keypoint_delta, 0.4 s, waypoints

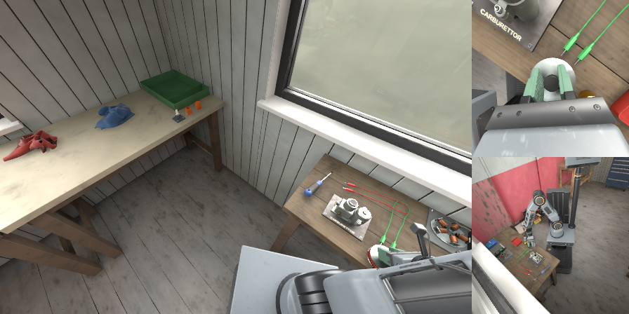R 484 626 133, -2 85 52, 100 0 3, 27. Base. Head 12 49. Camera 1476, 0 75 66, 100 0 0

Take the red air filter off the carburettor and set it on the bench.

R500503500526500500473500499 B500500501
